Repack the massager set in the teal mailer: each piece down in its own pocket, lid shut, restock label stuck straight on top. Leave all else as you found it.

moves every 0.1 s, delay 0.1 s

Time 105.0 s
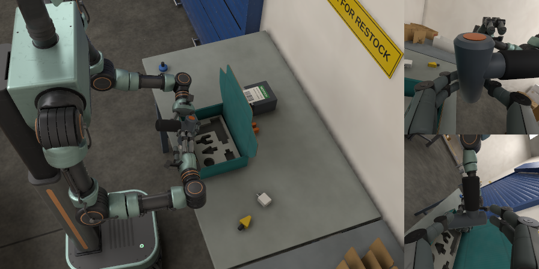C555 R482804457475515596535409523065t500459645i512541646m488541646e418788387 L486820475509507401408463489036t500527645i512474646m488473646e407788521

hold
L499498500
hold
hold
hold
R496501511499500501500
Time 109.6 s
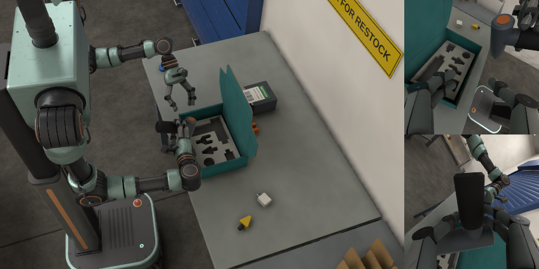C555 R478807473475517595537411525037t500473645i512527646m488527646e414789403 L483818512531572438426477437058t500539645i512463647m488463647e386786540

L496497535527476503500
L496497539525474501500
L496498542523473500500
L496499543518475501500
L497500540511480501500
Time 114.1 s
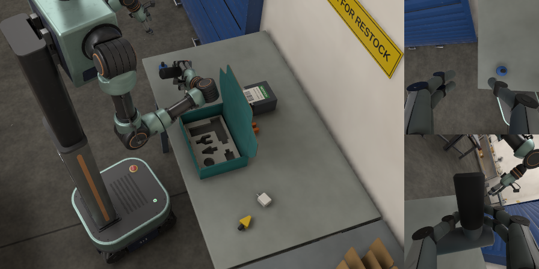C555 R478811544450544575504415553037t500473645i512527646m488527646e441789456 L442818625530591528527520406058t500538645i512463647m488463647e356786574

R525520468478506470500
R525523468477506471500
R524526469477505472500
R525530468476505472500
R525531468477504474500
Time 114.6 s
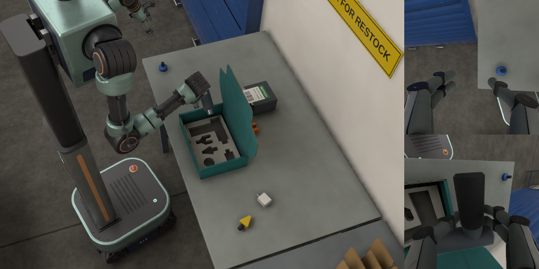C555 R493826526494587548474452584037t500473645i512527646m488527647e433788452 L442817625530591528527520406058t500538645i512463647m488463647e356786574

R524529471480503480500
R521525476484502487500
R515519484490500495500
R509514491494499501500
R504507496
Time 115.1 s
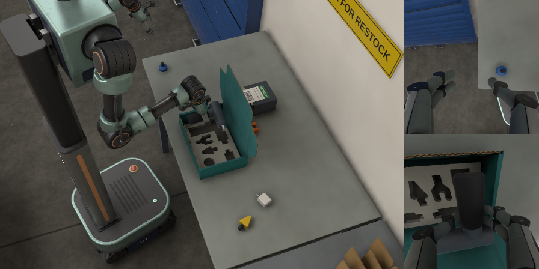C555 R505840513518596522469485594037t500473645i512527646m488527647e427788456 L442818625530591528527520406058t500538645i512463647m488463647e356786574

hold
hold
L498499499
hold
L500499499
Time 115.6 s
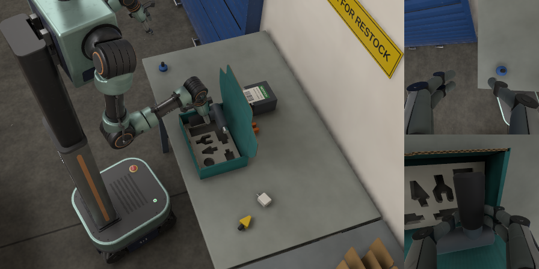C555 R505841513517596520469485594037t500473645i512527646m488527647e429788456 L441817625530591528527520406058t500538645i512463647m488463647e356786574

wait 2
R499498499
hold
R499497499m500478492
hold
R499497499
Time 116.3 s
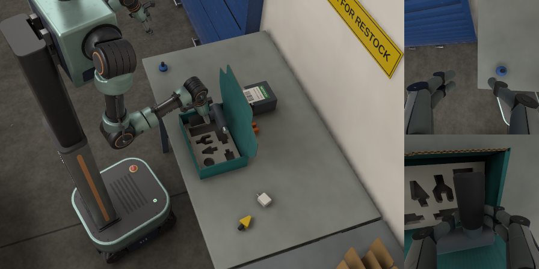C555 R505841513517596520469485594037t500473645i512527646m488527647e429788456 L442817625530591528527520406058t500538645i512463647m488463647e356786574

hold
hold
R499500499500500500500
R501507498499500503500
R502514497498500505500
R502519497498500505500
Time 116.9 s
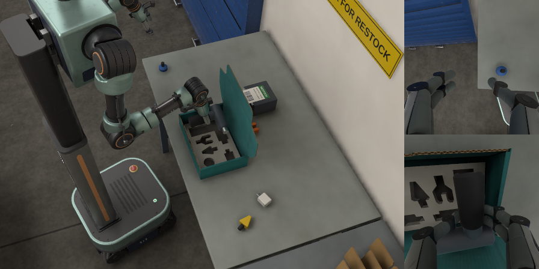C555 R505843512515597520469485594037t500473645i512527646m488527647e431788456 L442817625530591528527520406058t500538645i512463647m488463647e356786574

R501520498498500504500
R501515499499500502500
R499511499
R499507499
R499505499
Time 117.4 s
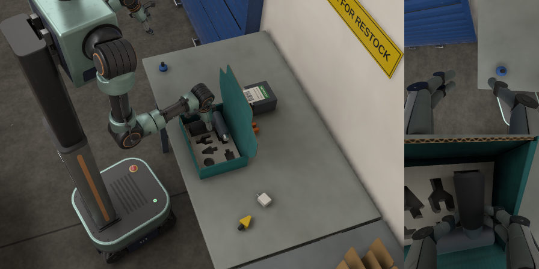C555 R506853512508598517470486594037t500473645i512527646m488527647e436789457 L442817625530591528527520406058t500538645i512463647m488463647e356786574

R499504500
R499504500
hold
R500499499
hold
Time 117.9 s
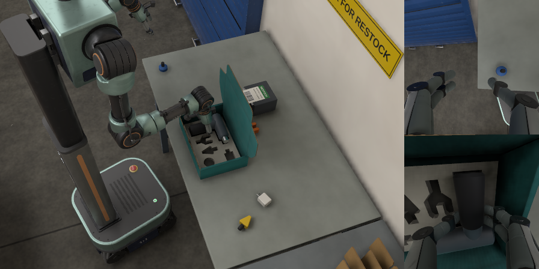C555 R506856512508598517470486594037t500473645i512527646m488527647e436789457 L442817625530591528527520406058t500538645i512463647m488463647e356786574

hold
Rt500520494i500484496m500483495
Rt500507499i500495499m500494499
Rt500499500i500501500m500501500
Rt500498500i500502500m500502500
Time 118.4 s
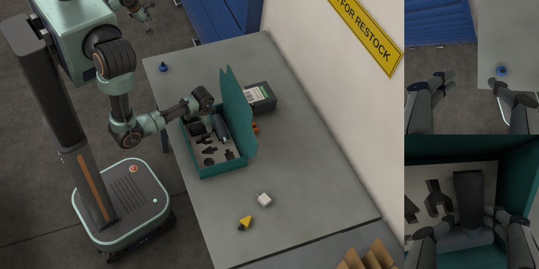C555 R506856512508598518470486594039t500472646i512527646m488528647e436789457 L442817625530591528527520406058t500538645i512463647m488463647e356786574

Rt500498499i500503500m500503500
Rt500499499
Rm500502500
Rt500499500
R499498499t500499500
R499489499
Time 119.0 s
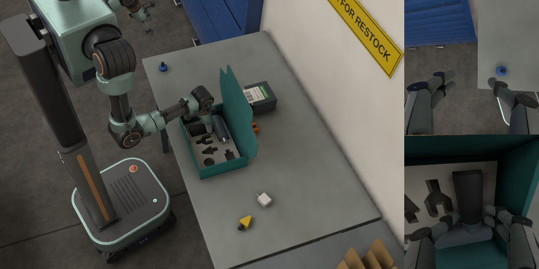C555 R506856512509598517470486594045t500469645i512531646m488531647e436789457 L442817625530591528527520406058t500538645i512463647m488463647e356786574

R499480499t500495500i500504500m500504499
R499475497499505501500t500493500i500507500m500507499
R500474492498511503500m500506500
R501473478497520504500
R503473463496528505500
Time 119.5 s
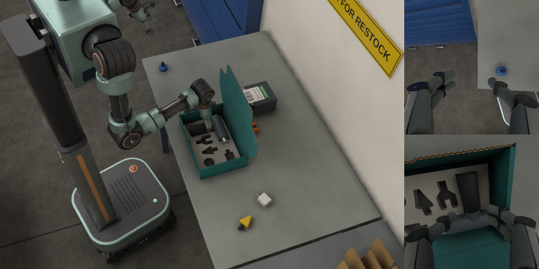C555 R506844509508599515482487598057t500463645i512536646m488537646e436789456 L442817625530591528527520406058t500538645i512463647m488463647e356786574

R505476452496532505500m500501500
R508480446496533505500
R511486442497534504500
R513490443498533503500
R515494444498533503500
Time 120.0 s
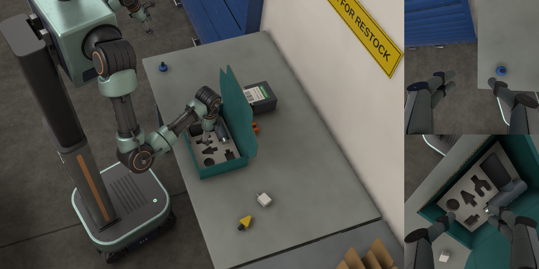C555 R511834481505600504542494591059t500462645i512537646m488538647e448781428 L442817624530591528527520406058t500538645i512463647m488463647e356786574

R518497444498534502500
R519500444498534501500
R520502445498532501500
R522505445498532501500
R523507446499532500500
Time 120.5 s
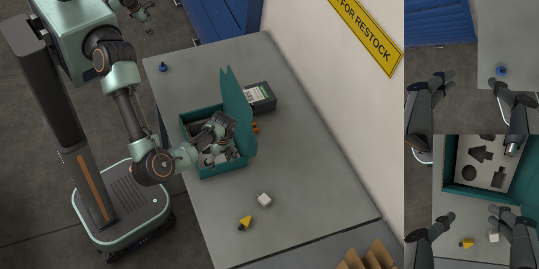C555 R521834450502600498587499549059t500462645i512537646m488538647e467751399 L442817624530591528527520406058t500538645i512463647m488463647e356786574

R523508447499530499500
R524509447499529499500
R524510447500528500500
R522510448501527500500
R518511455501523499500
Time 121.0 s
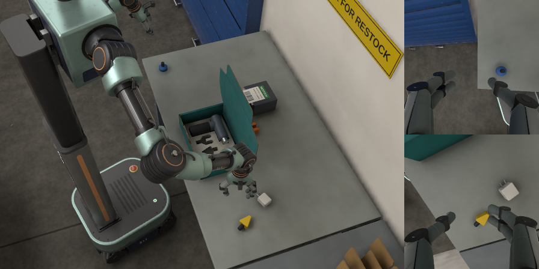C555 R535840421500600497600500495059t500462645i512537646m488538647e475736395 L442817624530591528527520406058t500538645i512463647m488463647e356786574

R515512461501520499500
R509511474502515499500
R505510485502510499500
R501506493501505500500
R499501498500502500500
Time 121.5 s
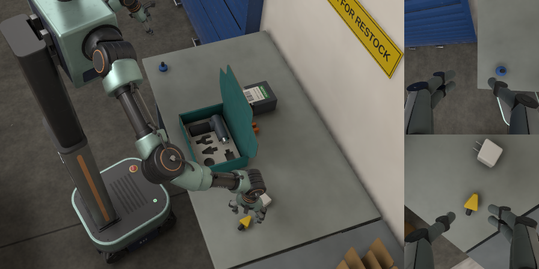C555 R541846406500600501594500465059t500462645i512537646m488538647e474744398 L442817624530591528527520406058t500538645i512463647m488463647e356786574

hold
hold
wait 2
R499499501
R498500502
hold
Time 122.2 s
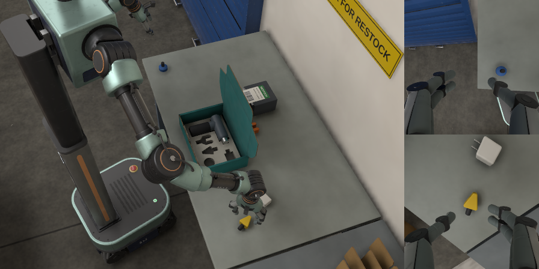C555 R541846405500600500594500465059t500462645i512537646m488538647e474745399 L442817624530591528527520406058t500538645i512463647m488463647e356786574

hold
R499498500
hold
R499500500
R498508500
R497517500500501500500
R498522500500502500500
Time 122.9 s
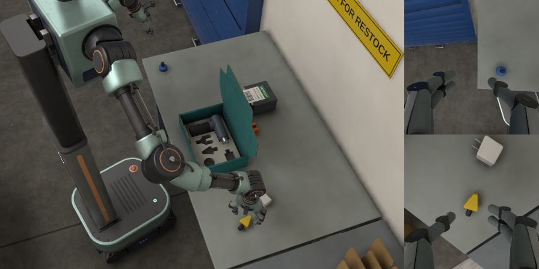C555 R541848406500600500594500465059t500462645i512537646m488538647e473747400 L442817624530591528527520406058t500538645i512463647m488463647e356786574

R498523501t500504500i500496500m500496500
R498520501t500512500i500488500m500488500
R498516501m500488500
R498508501t500511500i500488500m500488500
Rt500511500i500488500m500488500
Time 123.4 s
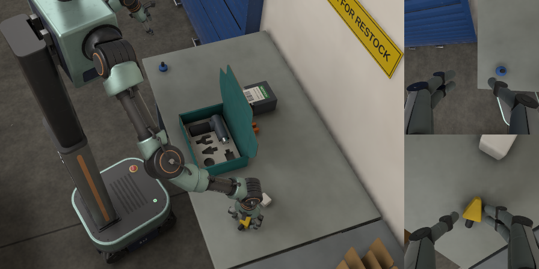C555 R540860406500600500593501463042t500470645i512529647m488530647e473759408 L442817624530591528527520406058t500538645i512463647m488463647e356786574

Rt500502500i500498500m500498500
Rt500507498i500496498m500495498
R499499500t500513495i500492496m500491496
Rt500515494i500490496m500489496
Rt500516495i500488497m500488497
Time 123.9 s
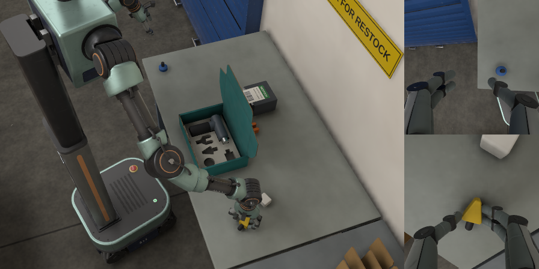C555 R540861406500600500593500463033t500475645i512524646m488525647e473759408 L442817624530591528527520406058t500538645i512463647m488463647e356786574

hold
R499492500499499499500m500487497
R499482500499497499500t500512496i500490498m500489497
R496473507497489499500t500510497i500492498m500490497
R491468520495477499500
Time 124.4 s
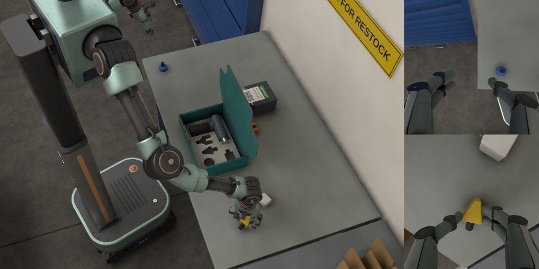C555 R540857406501600499594499465032t500476645i512524646m488525647e472756405 L442817624530591528527520406058t500538645i512463647m488463647e356786574

R486467533495468499500m500491498
R482470541496464501500t500511497m500490498
R481473546496462502500t500513496i500490497m500489497
R482476547497462502500t500514495i500489497m500488496
R482479546497462503500t500513496i500490497m500489497
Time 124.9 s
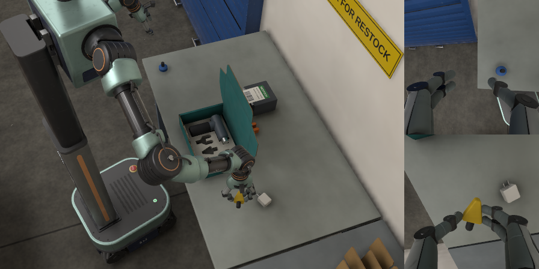C555 R533841424504600491597498524032t500475645i512524646m488525647e472741395 L442817624530591528527520406058t500538645i512463647m488463647e356786574

R481482545498462504500t500511497i500492498m500490498
R482484544498463504500
R482487543498462504500t500513496i500491498m500489497
R482490544499461504500t500514495i500489497m500488496
R482494542499462504500t500515495m500487496
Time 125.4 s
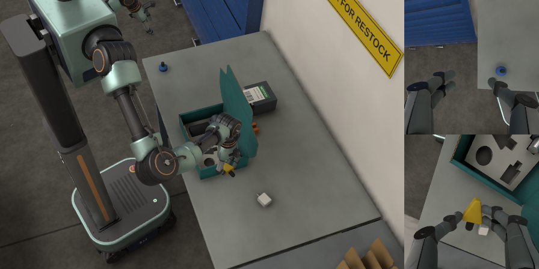C555 R524832449505599490556506583032t500475645i512524646m488525647e468751400 L442817624530591528527520406058t500538645i512463647m488463647e356786574

R482499542499461504500
R482505542500460504500
R483512540501461504500
R483520538502461504500
R485528533502464504500
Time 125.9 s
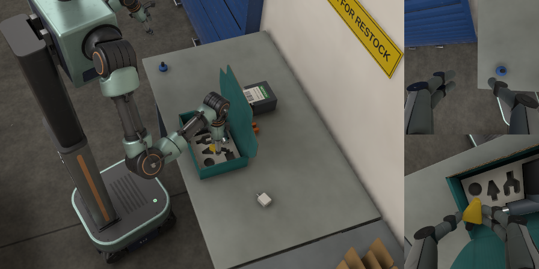C555 R515834471504600492486508599032t500475645i512524646m488525647e455777421 L442817625530591528527520406058t500538645i512463647m488463647e356786574

R488534525503469503500
R493532516504476502500
R496525506503485501500
R498516501502492501500t500513496i500491498m500489497
R499506499501497500500t500511497i500492498m500491498
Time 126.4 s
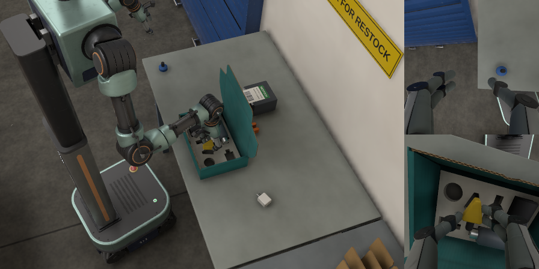C555 R510850484501600498439502580032t500475645i512524646m488525647e446785437 L442817625530591528527520406058t500538645i512463647m488463647e356786574

R500501500t500510497i500493498
hold
hold
R499499499
hold
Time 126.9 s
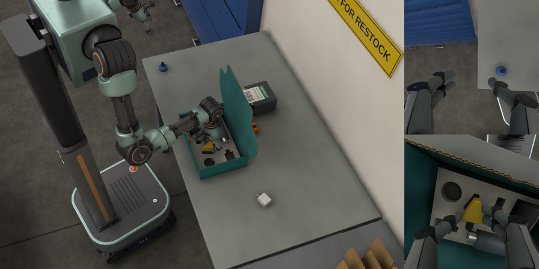C555 R510852484501600499437501578032t500475645i512524646m488525647e445785438 L442817625530591528527520406058t500538645i512463647m488463647e356786574

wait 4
R500499499
hold
hold
hold
R499501499
R498503499500501500500
R498504498500503500500
R498505498500503500500
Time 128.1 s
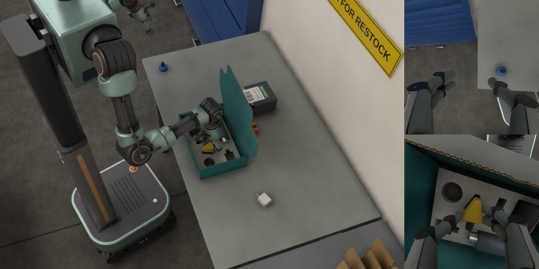C555 R510852483501600499438501578032t500475645i512524646m488525647e445785437 L442817625530591528527520406058t500538645i512463647m488463647e356786574

R499504498500502500500
R499504499
R499503500
R499503500
R499503500
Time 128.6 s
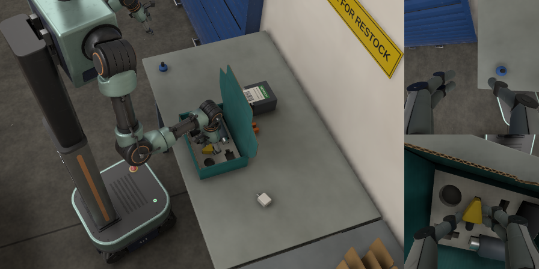C555 R509855483500600499440501580032t500475645i512524646m488525647e445785438 L442817625530591528527520406058t500538645i512463647m488463647e356786574

R499503500
R500502500
hold
hold
R499499499
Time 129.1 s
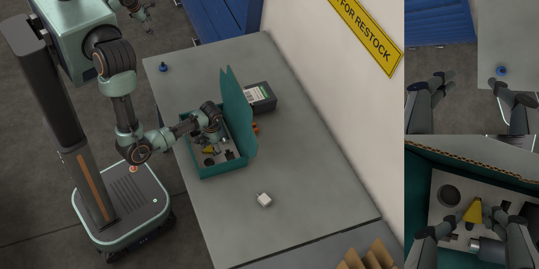C555 R510857483500600499440501580032t500475645i512524646m488525647e445786438 L442817625530591528527520406058t500538645i512463647m488463647e356786574

hold
Rt500505499i500496499m500495499
Rt500501500i500499500m500499500
Rt500499500i500502500m500502500
Rt500498500i500503500m500503500
Rt500497500i500503500m500503500
hold
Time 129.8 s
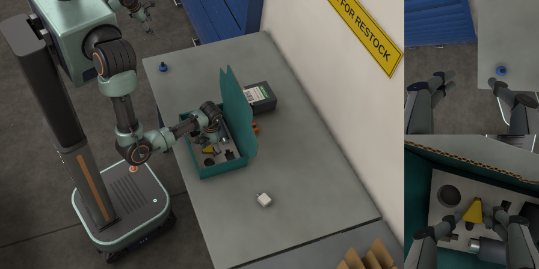C555 R510857483500600499440501580037t500473646i512526647m488527647e445786438 L442817625530591528527520406058t500538645i512463647m488463647e356786574

hold
Ri500501500
R499494500t500492500i500508500m500507500
R499485500500501500500t500491500i500509500m500508500
R500475497499503499500
R501467492498507499500
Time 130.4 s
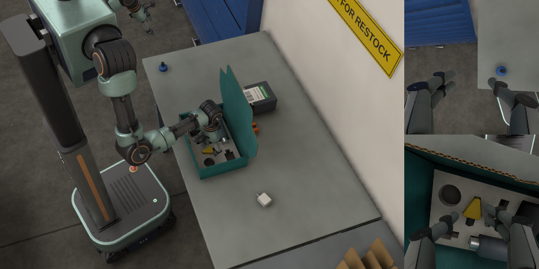C555 R510854483500600499441501581050t500466646i512533647m488533647e445785437 L442817625530591528527520406058t500538645i512463647m488463647e356786574

R505463482497513498500i500502500
R510464468497518498500
R514471457498522498500
R516479451499523497500
R517487450500524497500
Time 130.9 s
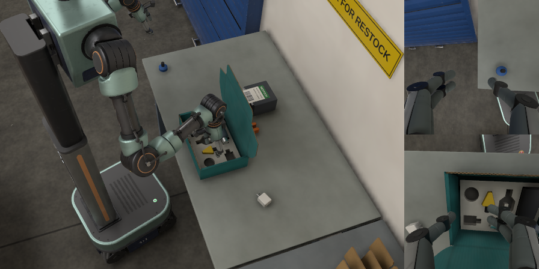C555 R514836470503600494464507593057t500462646i512537647m488536647e454775419 L442817625530591528527520406058t500538645i512463647m488463647e356786574

R519493450501525497500
R523498449501527497500
R528503451502529497500
R534506456503529497500
R540509462503530497500
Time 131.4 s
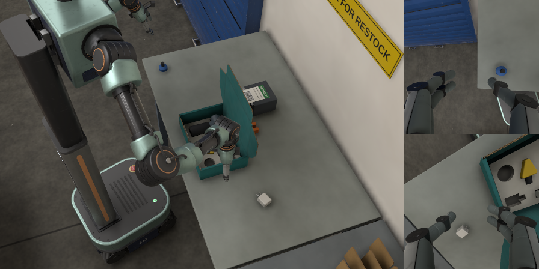C555 R526834443505600494513506599057t500462646i512537647m488536647e471742396 L442817624530591528527520406058t500538645i512463647m488463647e356786574

R545511469504529497500
R548513478505528498500
R546514488505525499500
R541514496505522499500
R531513502505517500500
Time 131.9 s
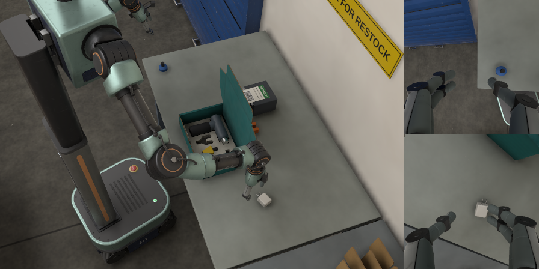C555 R551841427506600499563497578057t500462646i512537647m488536647e476754406 L442817624530591528527520406058t500538645i512463647m488463647e356786574

R519511503504512500500
R508507503503507500500
R502503502501504500500
hold
hold
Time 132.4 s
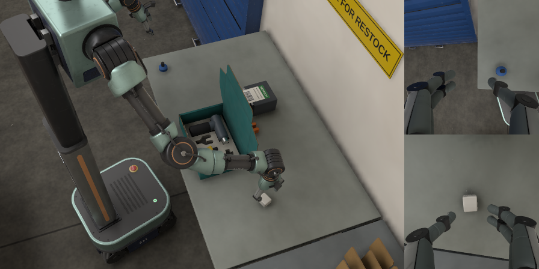C555 R561846428506600505578492563057t500462646i512537647m488536647e483761418 L442817624530591528527520406058t500538645i512463647m488463647e356786574

hold
hold
R499499500
R499500500
R498507501
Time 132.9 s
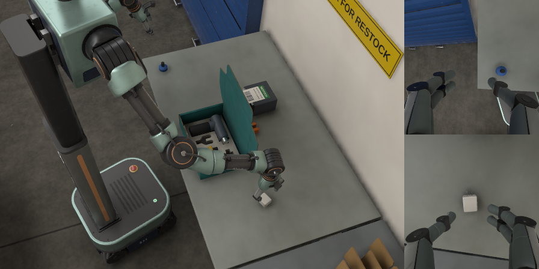C555 R561846428506600504578493563057t500462646i512537647m488536647e483761418 L442817624530591528527520406058t500538645i512463647m488463647e356786574

R498516502501499499500
R499521502
R499523501t500503500i500497500m500496500
R499520501t500512500i500488500m500488500
R498515501t500512500m500487500
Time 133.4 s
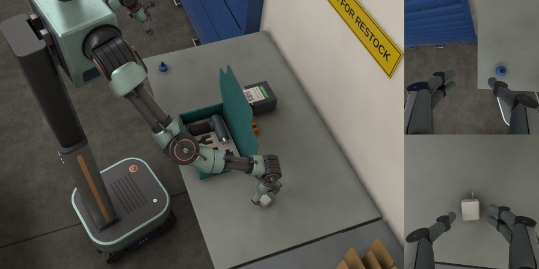C555 R561857429506600506577492563055t500464646i512536647m488535647e484764425 L442817624530591528527520406058t500538645i512463647m488463647e356786574

R498508500t500512500i500488500m500487500
Rt500512500i500488500m500488500
Rt500503499i500498499m500497499
Rt500509497i500495498m500493497
Rt500514494i500491496m500489495
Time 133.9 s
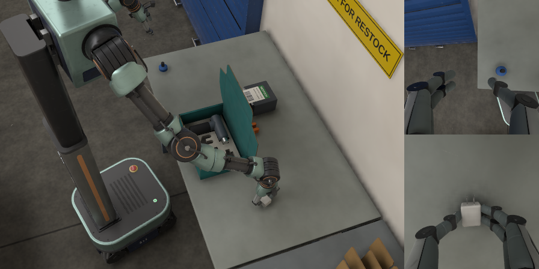C555 R561860429507600505577491563033t500474646i512524647m488524648e486766428 L442817624530591528527520406058t500538645i512463647m488463647e356786574

Rt500515494i500490497m500488496
Rt500516494i500488497m500486496
Rt500516495
R499498501
R499497501
hold
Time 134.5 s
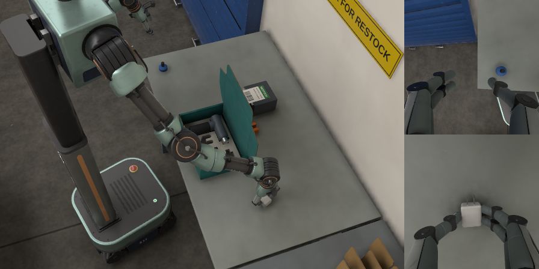C555 R561860429507600505577491563031t500476645i512524646m488523647e486766428 L442817624530591528527520406058t500538645i512463647m488463647e356786574

hold
hold
R498488499499501498500
R496479499499502496500
R489477501499503494500
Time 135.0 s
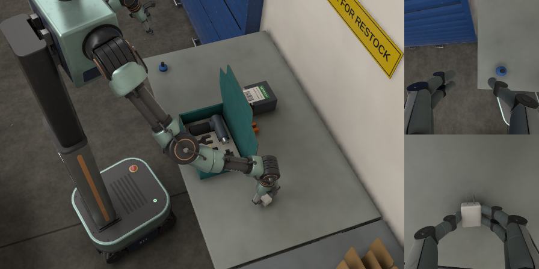C555 R561857429509600504578491562031t500476645i512524646m488523647e484765426 L442817625530591528527520406058t500538645i512463647m488463647e356786574

R481479503499504492500
R477480505499505490500
R472478510500506490500
R465475516501507491500
R460473523501507492500
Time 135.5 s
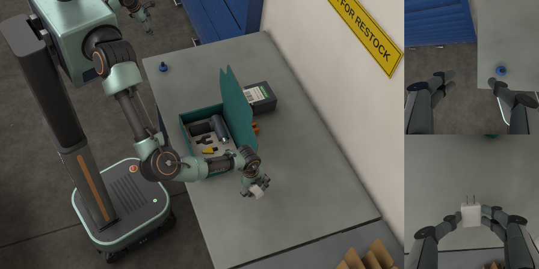C555 R550845432525597501580479555031t500476645i512524646m488523647e471756404 L442817624530591528527520406058t500538645i512463647m488463647e356786574

R458473530502507494500
R460473538503508495500
R465475544503508497500
R475481545503508499500
R484489545504507500500
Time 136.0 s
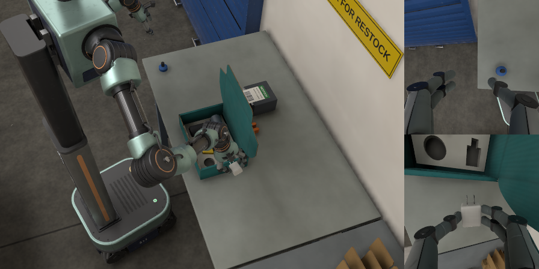C555 R530832451535594500585469543031t500476645i512524646m488523647e469740393 L442817625530591528527520406058t500538645i512463647m488463647e356786574

R490496544504506502500
R496509540504505505500
R502524536504504508500
R504533529503502509500
R503535517503501508500
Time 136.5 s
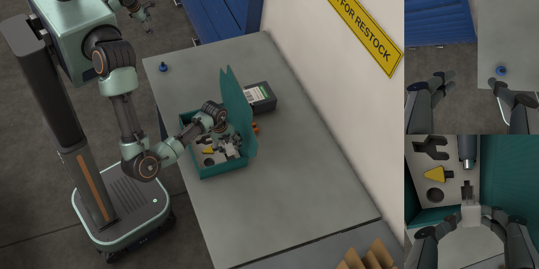C555 R528838473526596503591474532031t500476645i512524646m488523647e455772414 L442817624530591528527520406058t500538645i512463647m488463647e356786574

R501531507502500506500
R499522501502500504500
R499511499
R499503499
R499500500
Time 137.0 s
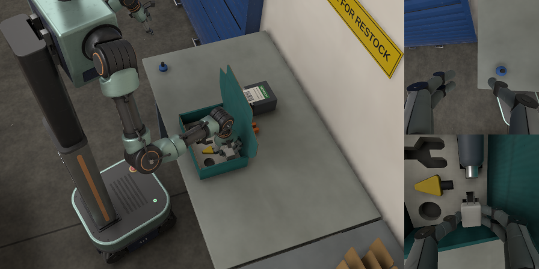C555 R528850476518598506593481531031t500476645i512524646m488523647e454780426 L442817624530591528527520406058t500538645i512463647m488463647e356786574

hold
hold
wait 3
R499499499
R499500499
hold
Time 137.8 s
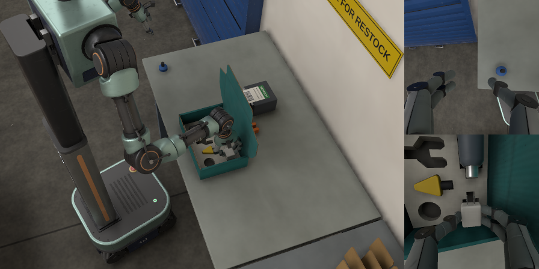C555 R528850476518598506593481531031t500476645i512524646m488523647e454780426 L442817625530591528527520406058t500538645i512463647m488463647e356786574

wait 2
R500500500
R500502500500499500500
R501503500
R501503501501499501500
R501503501
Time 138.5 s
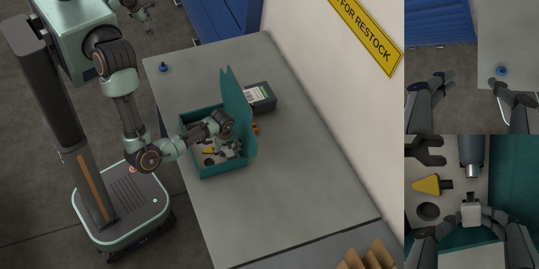C555 R529852476518598506593481532031t500476645i512524646m488523647e454780427 L442817625530591528527520406058t500538645i512463647m488463647e356786574

R501504500
R500503500
R500502500
R499502500
R499502500
